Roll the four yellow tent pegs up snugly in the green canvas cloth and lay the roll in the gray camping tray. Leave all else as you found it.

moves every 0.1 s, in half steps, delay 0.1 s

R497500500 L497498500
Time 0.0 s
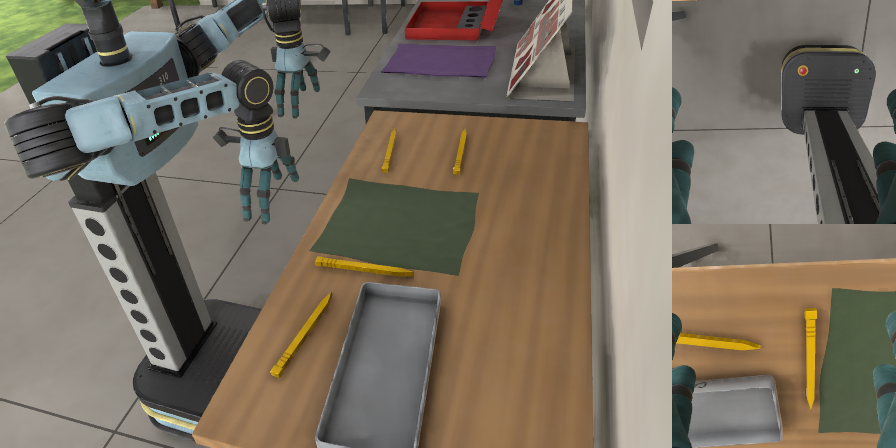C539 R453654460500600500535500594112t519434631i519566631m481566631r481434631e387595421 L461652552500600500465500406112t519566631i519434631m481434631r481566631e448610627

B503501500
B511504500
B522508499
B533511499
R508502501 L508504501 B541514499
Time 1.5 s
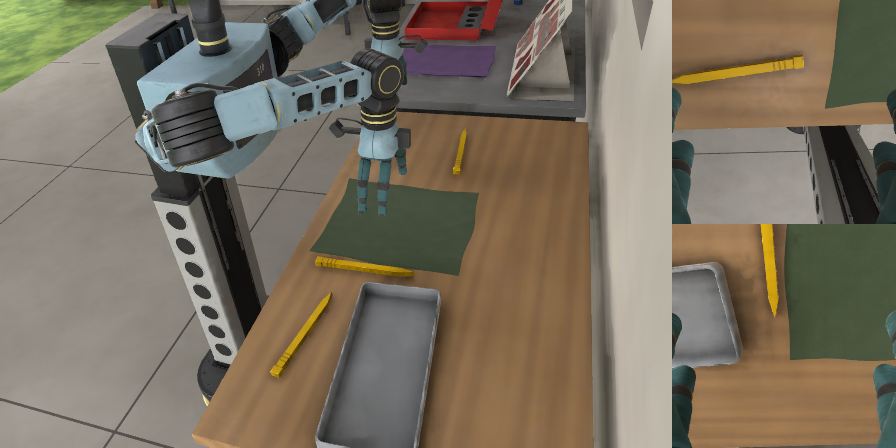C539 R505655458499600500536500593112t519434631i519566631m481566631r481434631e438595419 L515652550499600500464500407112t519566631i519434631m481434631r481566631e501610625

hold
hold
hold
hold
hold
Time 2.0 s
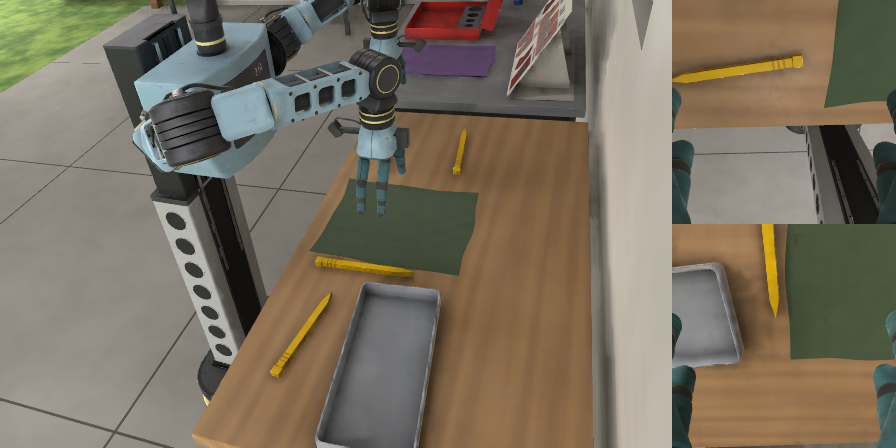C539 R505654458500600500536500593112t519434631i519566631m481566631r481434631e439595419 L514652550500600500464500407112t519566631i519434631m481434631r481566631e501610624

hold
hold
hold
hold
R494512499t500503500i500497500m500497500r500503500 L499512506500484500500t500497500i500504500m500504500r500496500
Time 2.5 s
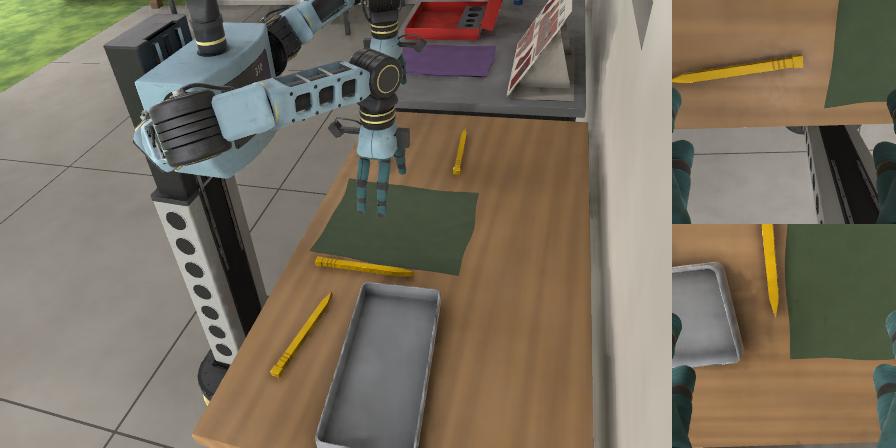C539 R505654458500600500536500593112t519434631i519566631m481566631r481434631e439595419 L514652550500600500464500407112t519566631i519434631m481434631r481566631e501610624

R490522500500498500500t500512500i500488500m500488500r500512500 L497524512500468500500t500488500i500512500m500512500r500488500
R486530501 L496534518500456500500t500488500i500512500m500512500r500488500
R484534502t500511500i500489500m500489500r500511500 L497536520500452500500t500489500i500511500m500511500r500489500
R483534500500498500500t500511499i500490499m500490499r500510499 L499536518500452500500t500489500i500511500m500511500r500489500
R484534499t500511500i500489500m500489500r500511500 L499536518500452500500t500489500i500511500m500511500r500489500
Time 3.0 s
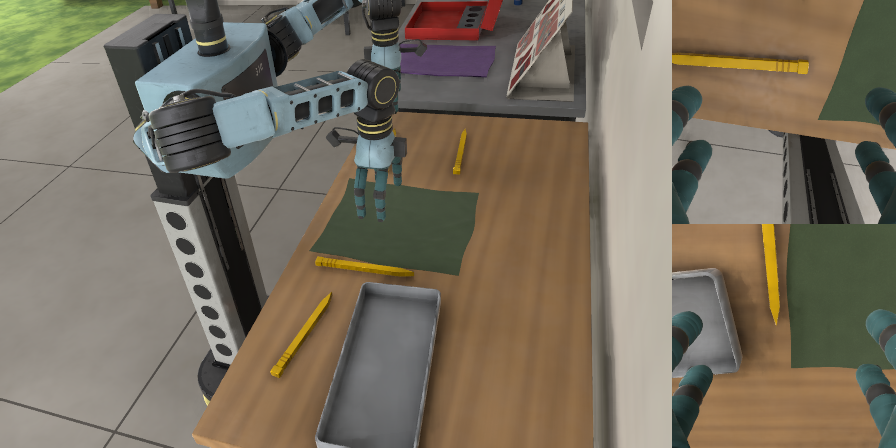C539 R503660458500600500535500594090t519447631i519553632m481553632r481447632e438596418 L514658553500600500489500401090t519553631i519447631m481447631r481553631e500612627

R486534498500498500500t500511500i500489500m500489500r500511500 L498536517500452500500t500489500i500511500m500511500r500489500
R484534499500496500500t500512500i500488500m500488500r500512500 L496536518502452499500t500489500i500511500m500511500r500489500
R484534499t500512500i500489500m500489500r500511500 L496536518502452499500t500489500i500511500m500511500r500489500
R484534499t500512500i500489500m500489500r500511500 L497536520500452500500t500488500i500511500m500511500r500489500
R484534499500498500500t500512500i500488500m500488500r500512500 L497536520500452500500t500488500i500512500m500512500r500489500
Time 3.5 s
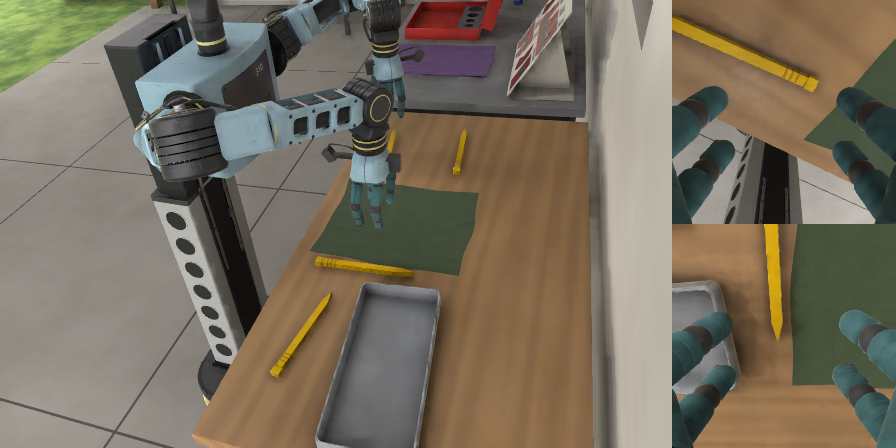C539 R500667458500600500533500594056t519465631i519538631m481538631r481462631e437599416 L514666557500600500525500403057t519536631i519462632m481462632r481538631e497616631

R486534501t500512500i500488500m500488500r500512500 L499536518500452500500t500489500i500512500m500512500r500488500
R486534501t500507500i500488500m500488500r500512500 L498536517502452499500t500494500i500507500m500507500r500493500
R484534499500498500500t500505500i500494500m500494500r500506500 L498536517500452500500t500496500i500506500m500506500r500494500
R484534499t500503500i500494500m500494500r500506500 L496536518500452500500t500496499i500505499m500505499r500495499
R484534499500498500500t500505499i500494498m500494498r500506498 L497536520500452500500t500491497i500513496m500513496r500487496
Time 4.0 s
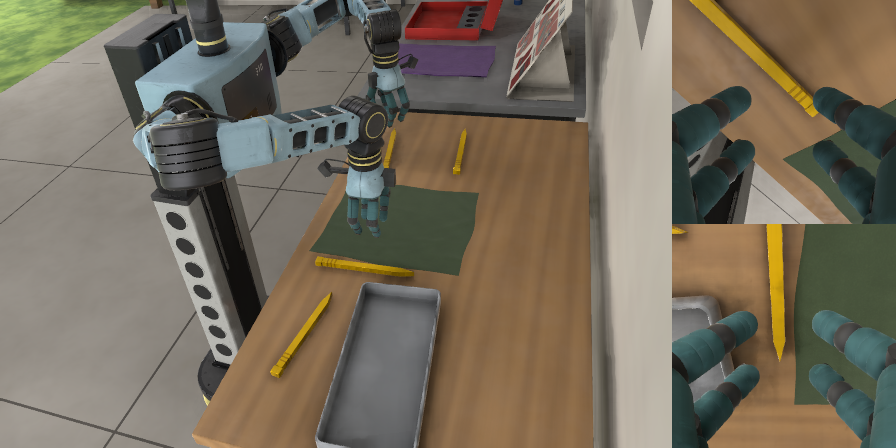C539 R497675458500600500532500595029t519478631i519524631m481524631r481476631e437602414 L514674561500600500557500418033t519524631i519474632m481474632r481526632e494620634

R484534499500498500500t500513495i500480493m500480493r500520493 L497536520502452499500t500500499i500502500m500502500r500498500
R483536500t500505499i500492498m500492498r500508498 L499536518502452499500t500503500
R484534499500498500500t500497501i500502501m500502501r500498501 L499536518502452499500
R486534501502496499500 L498536517500452500500t500502501
R486534501e500506497 L496536518499452498500r500501500
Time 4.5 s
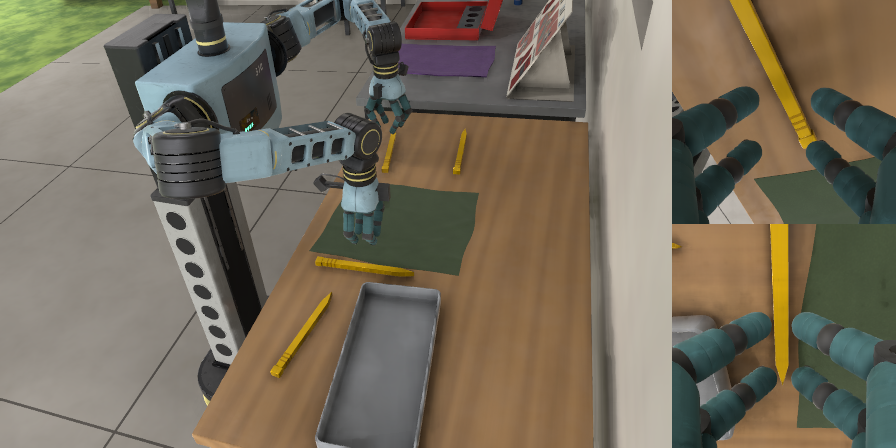C539 R494682458499600500531500595015t519484630i519514629m481514629r481486629e437604413 L514682565500600500582500443029t519523630i519478631m481478631r481523631e491623637

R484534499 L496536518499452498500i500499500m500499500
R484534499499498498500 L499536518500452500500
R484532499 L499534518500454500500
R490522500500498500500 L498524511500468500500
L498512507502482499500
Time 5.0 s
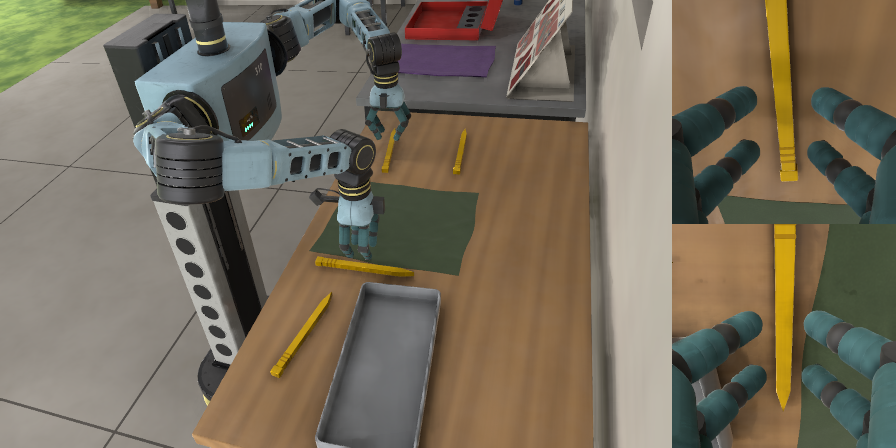C539 R492690458500600500529500596023t519480631i519519631m481519631r481481631e437606412 L514690568500600500597500475030t519523631i519477631m481477631r481523631e487626639

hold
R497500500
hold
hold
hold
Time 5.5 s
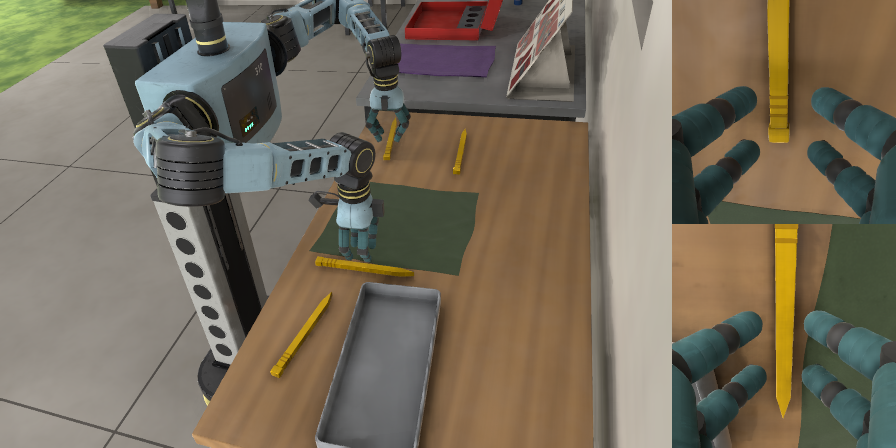C539 R491691458500600500528500596023t519480631i519519631m481519631r481481631e437607412 L514691569500600500598500480030t519523631i519477631m481477631r481523631e487626640

hold
R497498500 L497498500
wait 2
L500502523
R497500500 L503506548
L506508568
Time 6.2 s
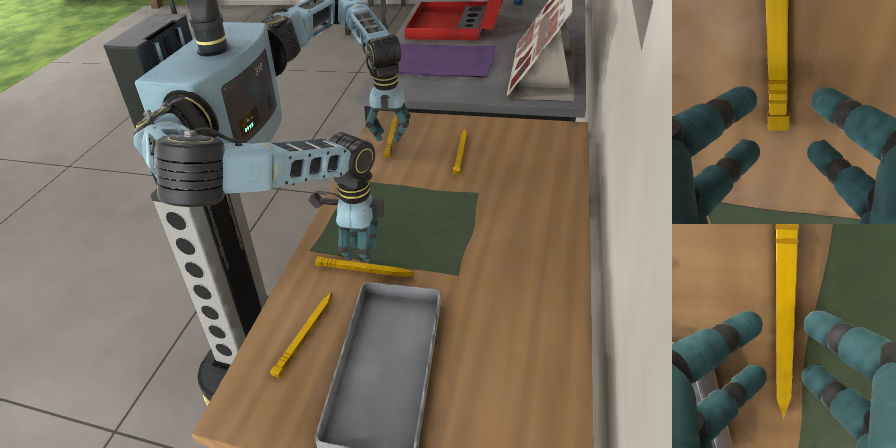C539 R491690457500600500528500596023t519480631i519519631m481519631r481481631e437607412 L514691571500600500598500480030t519523631i519477631m481477631r481523631e486626640

L507510572e430518530
L507510572500500500500e433520527
L507510567e440520523
L506506548
hold
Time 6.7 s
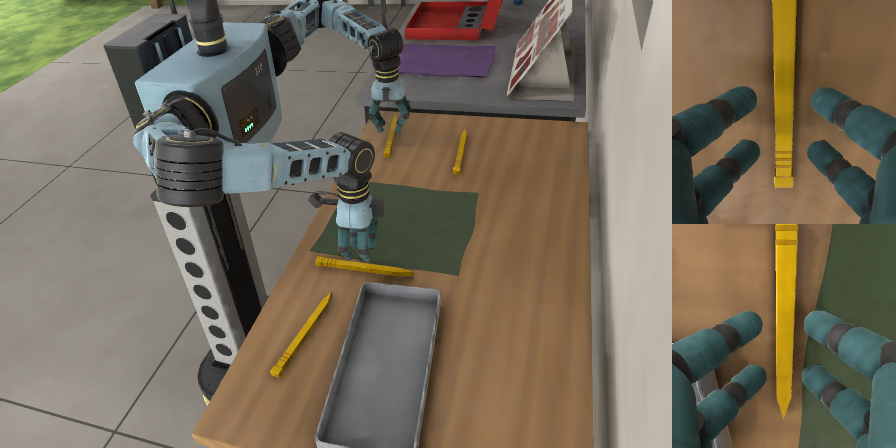C539 R491691458500600500528500596023t519480631i519519631m481519631r481481631e436607412 L516693585500600499598500480030t519523631i519477631m481477631r481523631e472630647

hold
hold
hold
R500516500500502500500 L500516503
R502532499499504498500 L500532507
R503540498 L500532507
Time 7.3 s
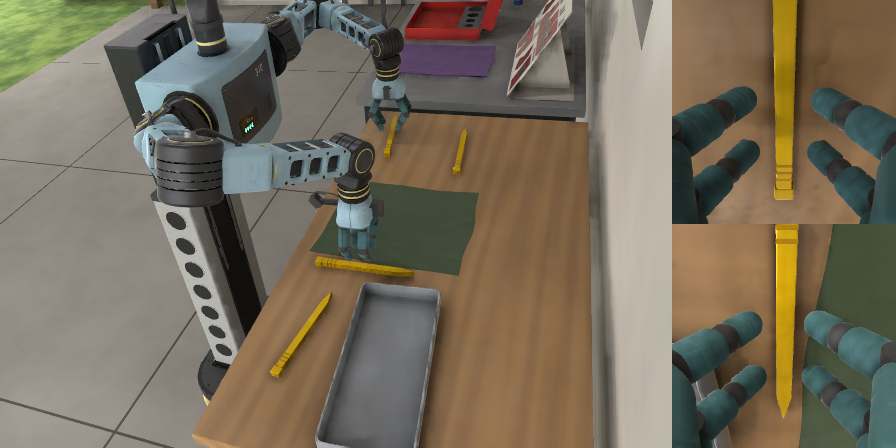C539 R491691458500600500529500596023t519480631i519519631m481519631r481481631e437607412 L516694587500600500598500480030t519523631i519477631m481477631r481523631e469631647

R502538499
R500524500
R497512500500500500500
hold
R497500500
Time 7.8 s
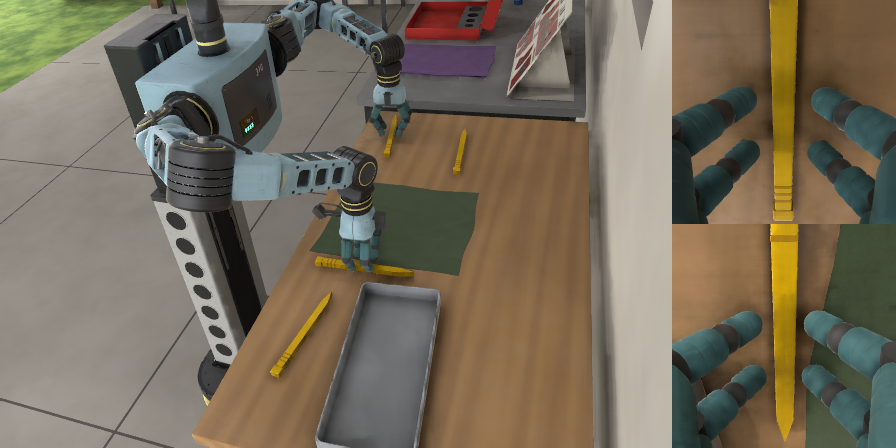C539 R492698457500600500530500595023t519480631i519519631m481519631r481481631e439610412 L516698588500600500598500480030t519523631i519477631m481477631r481523631e469631647

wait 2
L497500500
L497504500
L497508500
L499512498
L499512498
L497512500
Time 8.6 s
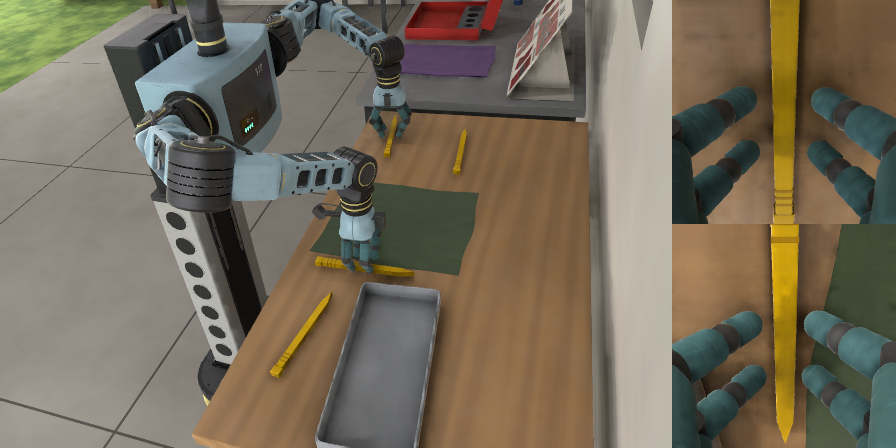C539 R492698457500600500530500595023t519480631i519519631m481519631r481481631e439610412 L516699588500600500598500480030t519523631i519477631m481477631r481523631e469631647

L497512500
L497512500
L498512501
L497498500
hold
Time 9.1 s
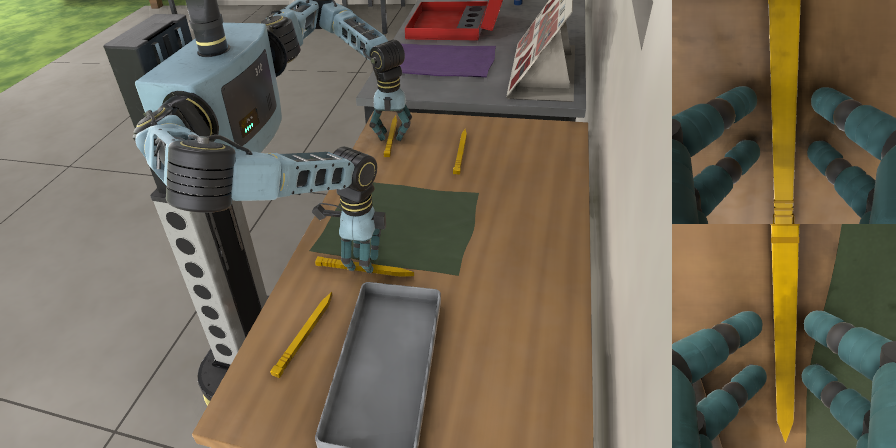C539 R492698457500600500530500595023t519480631i519519631m481519631r481481631e439610412 L516701588500600500598500480030t519523631i519477631m481477631r481523631e470630647

hold
L498498501
hold
hold
R499506498 L498498501
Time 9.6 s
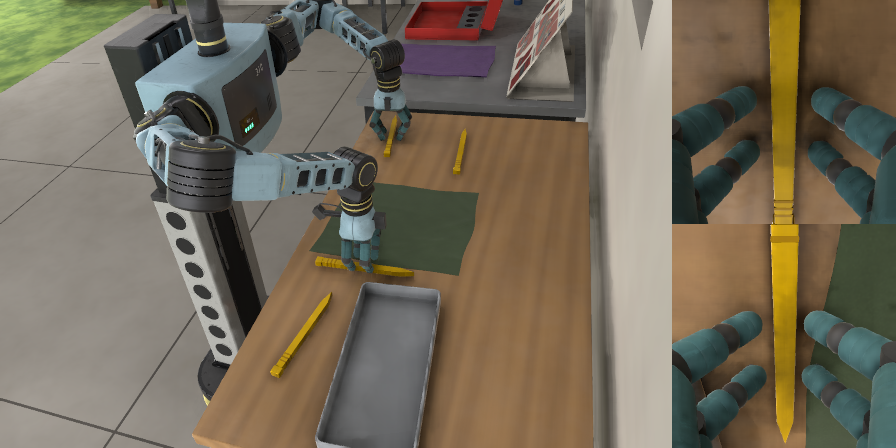C539 R492698457500600500530500595023t519480631i519519631m481519631r481481631e439610413 L516701588500600500598500480030t519523631i519477631m481477631r481523631e470631647

R502512499
R503516498 L498496501
R504516499 L498498501
R502512499
hold
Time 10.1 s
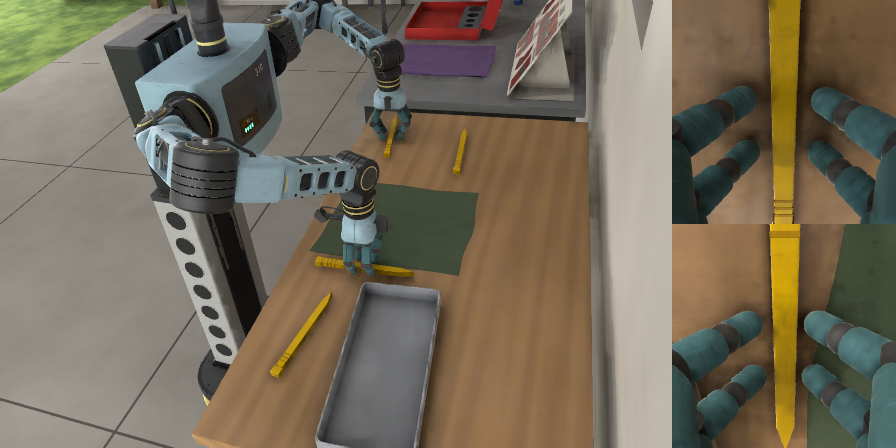C539 R493700457500600500530500595023t519480631i519519631m481519631r481481631e440611413 L516701589500600500598500480030t519523631i519477631m481477631r481523631e470631647

hold
Rt500505500i500496500m500496500r500504500 Lt500495500i500505500m500505500r500495500
hold
Rt500505500i500496500m500496500r500504500 Lt500495500i500506500m500506500r500495500
Rt500505500i500496500m500496500r500504500 Lt500495500i500506500m500506500r500495500
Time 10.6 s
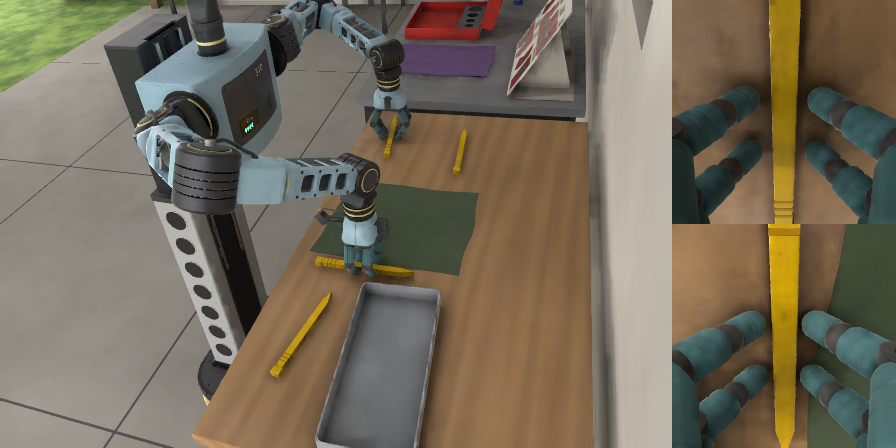C539 R493701457500600500530500595017t519484631i519517631m481517631r481483631e441611413 L516701589500600500598500480024t519520631i519480631m481480631r481521631e470631647

Rt500505500i500496500m500496500r500504500 Lt500495500i500505500m500505500r500495500
Rt500505500i500496500m500496500r500504500 Lt500495500i500506500m500506500r500495500
Rt500499500i500501500m500501500r500504500 Lt500495500i500506500m500506500r500495500
Rt500504498i500495498m500495498r500504498 Lt500499500i500506500m500506500r500495500
Rt500507497i500489496m500489496r500509496 Lt500498499i500503499m500503499r500498499
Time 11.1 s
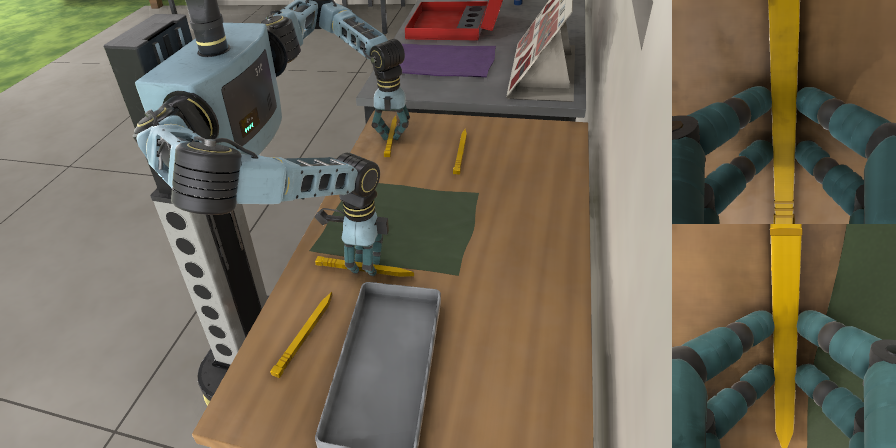C539 R493701457500600500530500595011t519487632i519515631m481514631r481487631e441611413 L516701589500600500598500480011t519514631i519486632m481486632r481514631e470631647

Rt500511495i500484493m500484493r500513494 Lt500495498i500508496m500508496r500492497
Lt500490496i500513494m500513494r500487494
Rt500509496m500486494 Lt500489496i500515493m500515493r500485493
R497494500 L497494500t500490496
R498474501 L497474500
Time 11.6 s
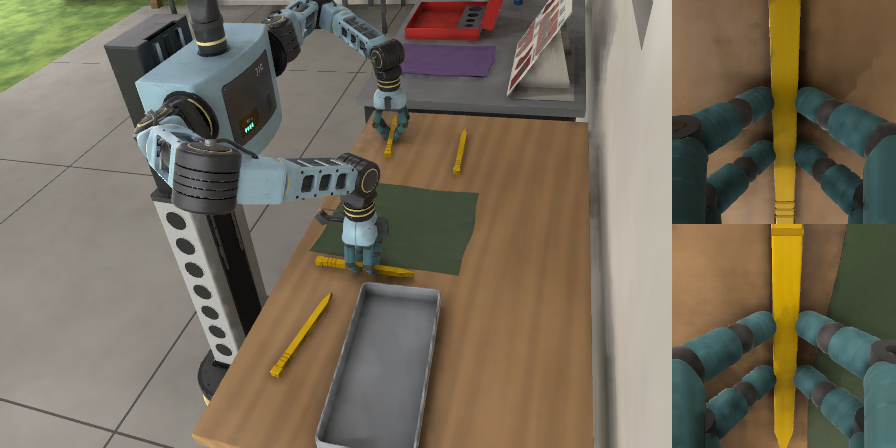C539 R493701457500600500530500595009t519489630i519514631m481513631r481488631e441611413 L516701589500600500598500480009t519513631i519488631m481488631r481513631e470631647

R500450503 L498450497r500486494
R503432510 L498432487
R506428518 L496428478
R506448515 L496446481
hold
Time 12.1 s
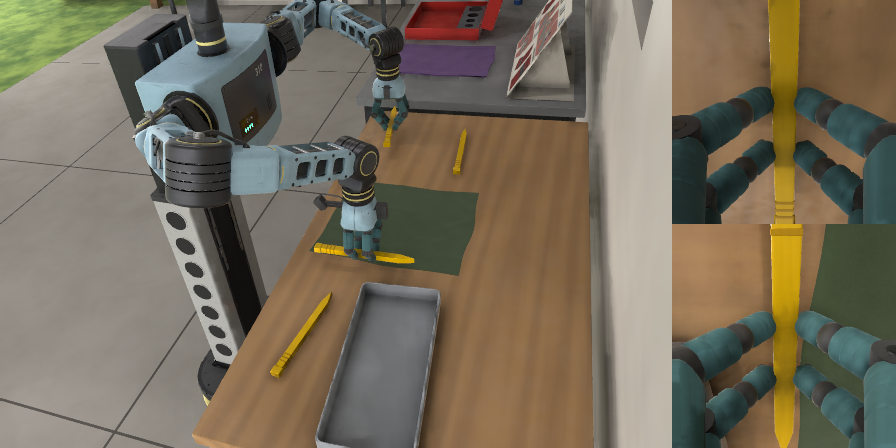C539 R493691459500600500530500595009t519489631i519513631m481513631r481488631e439608413 L516691587500600500598500480009t519512631i519488631m481488631r481513631e469630647

hold
hold
hold
R508498524500472500500
R519498546500442500500
